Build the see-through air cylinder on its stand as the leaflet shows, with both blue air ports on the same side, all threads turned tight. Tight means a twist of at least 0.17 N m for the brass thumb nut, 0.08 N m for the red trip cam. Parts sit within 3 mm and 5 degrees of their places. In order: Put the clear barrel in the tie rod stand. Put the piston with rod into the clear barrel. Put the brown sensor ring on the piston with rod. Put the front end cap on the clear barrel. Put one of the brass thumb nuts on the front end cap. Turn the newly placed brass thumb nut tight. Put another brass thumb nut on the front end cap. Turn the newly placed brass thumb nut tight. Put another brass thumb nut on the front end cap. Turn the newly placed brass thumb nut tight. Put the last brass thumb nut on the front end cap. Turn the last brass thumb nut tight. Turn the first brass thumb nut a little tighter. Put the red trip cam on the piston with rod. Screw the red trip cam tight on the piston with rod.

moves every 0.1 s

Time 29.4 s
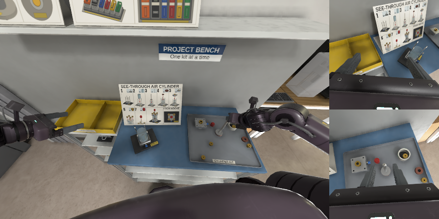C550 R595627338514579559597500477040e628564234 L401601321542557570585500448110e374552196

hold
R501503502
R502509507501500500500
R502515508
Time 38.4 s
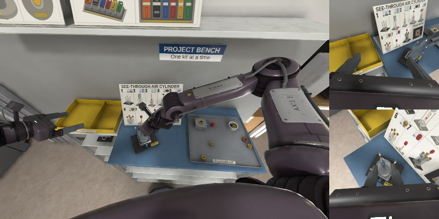C550 R474627328450579535557499582029e577545315 L401601321543557570585500448110e375552196

R543491498
R549496504499500499522
R553499505
R554501504499499499500e549501466
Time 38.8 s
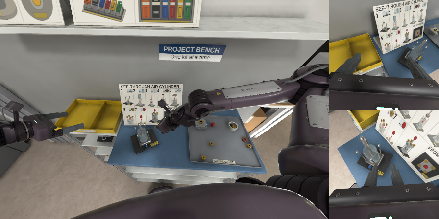C550 R495626329451580534557500582029e598545305 L401601321543557570585500448110e374552196

R553505503
R553507502499500499500
R553510501
R552512501499500499500
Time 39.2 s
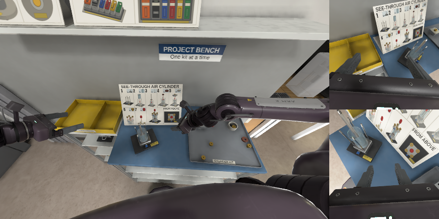C550 R518630330451581533556500583051e617549285 L401601321543557570585500448110e374552196

R553513500499500498500
R553513499
R552513498
R552512497499500499500
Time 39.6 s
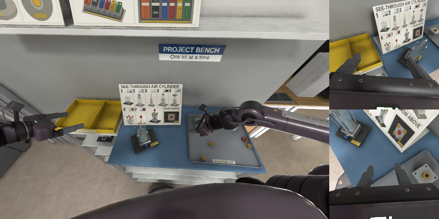C550 R541636329453582532556500583051e627554263 L401601321543557570585500448110e374552196

R552512496
R551512496499500499500
R552513496499500498500
R552513497e501504473
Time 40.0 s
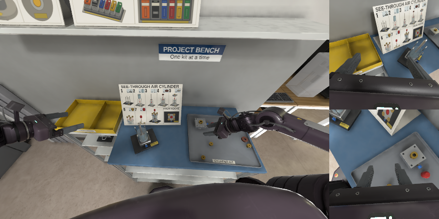C549 R564641328454583531556500583051e629556246 L401601321543557570585500448110e374552196

R552513497e500504478
R552512498499500499500e499502484
R551512498
R551513499499500498500
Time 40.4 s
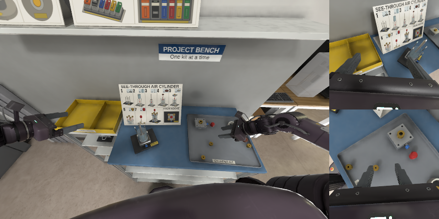C549 R586647327455584530556500583051e629557239 L401601321543557570585500448110e374552197

R552513500
R551512500e501499505
R551512500500500499500e501500508
R552513500499500498500e499498513
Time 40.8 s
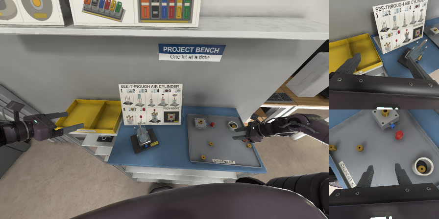C549 R609652327456585530556500583051e629556240 L401601321543558570585500448110e374552196

R552513499e500499517
R551512500
R549511500499500498500
R544511500
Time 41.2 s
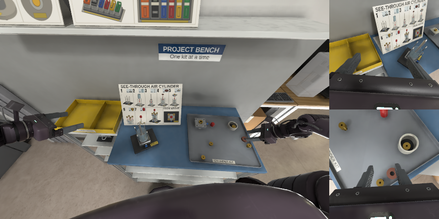C549 R631658327458586528556500583051e629555249 L401601321543558570585500448110e373552196

R533508500
R522505499
R511502499
hold
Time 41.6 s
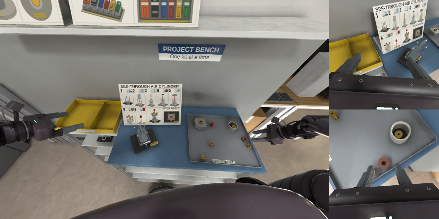C550 R640660327458586528556500583051e628555256 L401601321542558570585500448110e373552196

hold
hold
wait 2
R499499499
R498499498
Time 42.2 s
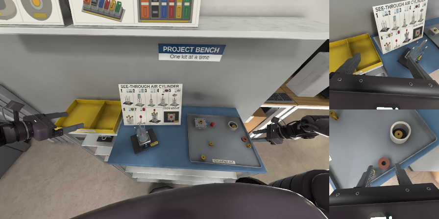C550 R640660327458586528556500583051e628555256 L401601321543558570585500448110e373552196

hold
R499498499
hold
hold
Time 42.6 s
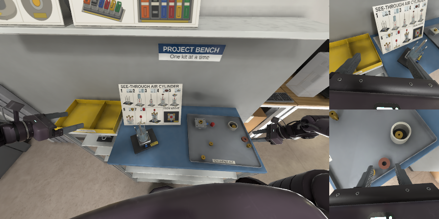C550 R639660327458586528556500583051e628555255 L401601321543558570585500448110e373552196

R495508502
R491517504
R489522506
R489524506
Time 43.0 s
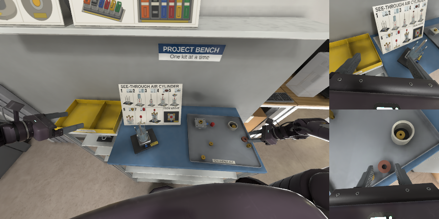C549 R636667329458586528556500583051e627556260 L401601321543558570585500448110e373552196

R492521504
R495515501
R497507500
hold
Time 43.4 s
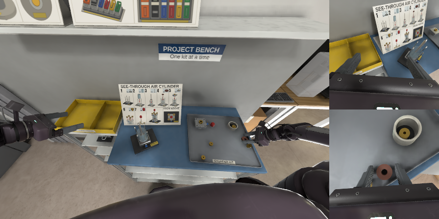C550 R634674331458586528556500583051e626558265 L401601321542558570585500448110e373552196

R500499499
R500499499500500499460
R500499499500500499460
R500499499500500500460
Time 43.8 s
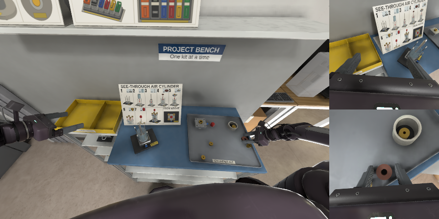C550 R634674331459587528556500583051e626558265 L401601321543558570585500448110e373552196

hold
hold
R499499499500500500460
R499499499500500500490
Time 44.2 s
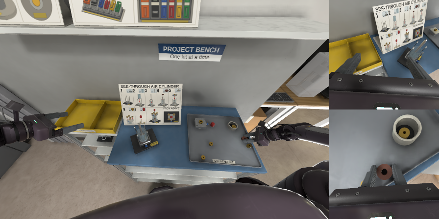C550 R634674331458587528556500583037e626558265 L401601321543558570585500448110e373552196

R500499499501500500490
R500499499501500500490
hold
hold
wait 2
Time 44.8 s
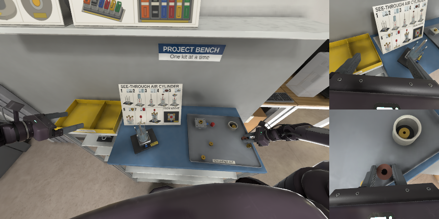C550 R634674331458586528556500583037e626558265 L401601321543558570585500448110e373552196

R499490499
R496481499500499500500
R485478499500497500500
R474480498499495500500
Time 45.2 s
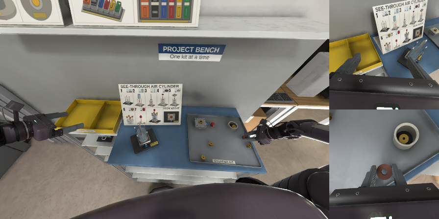C550 R631668331458587528554499584037e627556260 L401601321542558570585500448110e373552196

R462481498499494500500
R453481499500492500500
R449480498500491500500
R448480497500491501500
